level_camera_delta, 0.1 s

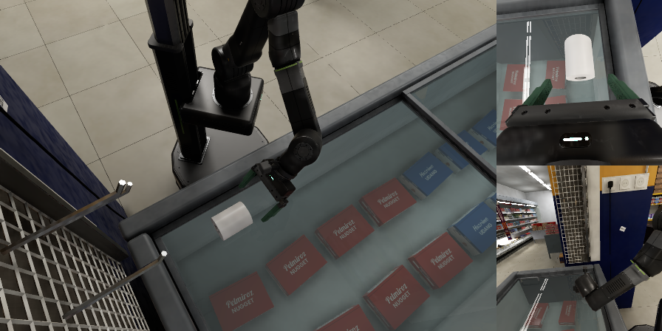R 53 820 341, -53 78 -34, -54 -1 84, 110. Camera 919, 4 87 49, 100 -4 0

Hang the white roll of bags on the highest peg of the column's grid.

R485520492499500500492
